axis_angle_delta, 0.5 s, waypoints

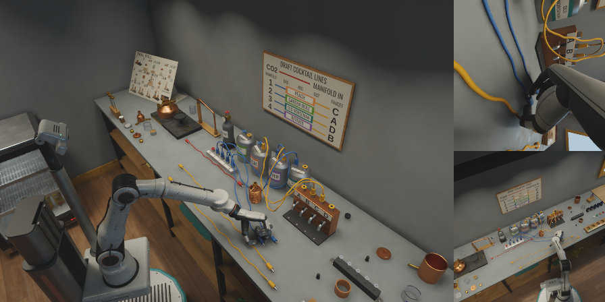R 736 -84 806, 14 -65 -74, 98 21 1, 16, tips 24 40 155, 24 93 156, 9 62 105, -14 57 94, -30 56 85. Base. Camera 461 -920 2029, 13 78 -61, 98 -21 -6

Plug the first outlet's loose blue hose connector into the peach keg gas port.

position: 0.0 0.0 -0.4; rotation: 0.35 0.73 0.59 0.1; gripper: 1.2; thumb: 0.0 0.5 0.0; index: 0.0 -0.3 0.0; middle: 0.0 0.0 0.0; ring: 0.0 0.0 0.0; little: 0.0 0.0 0.0
base: 0.0 0.0 0.0
